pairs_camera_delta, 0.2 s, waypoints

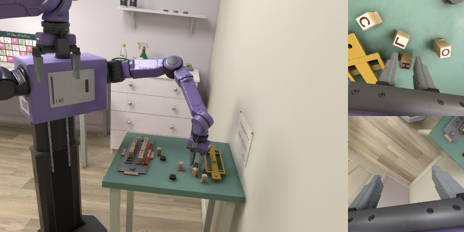R -341 -118 770, -10 92 37, 70 -20 68, 94. L 99 216 1173, -10 92 37, -87 -26 42, 31. Base. Camera 666, 10 -92 -38

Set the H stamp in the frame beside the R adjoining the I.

R: position x=+0 y=+0 z=+0 | L: position x=-1 y=+7 z=+3 rotation rx=+0.1 ry=+0.0 rz=-0.1 | base forward=+0 left=+0 turn_left=+0.0
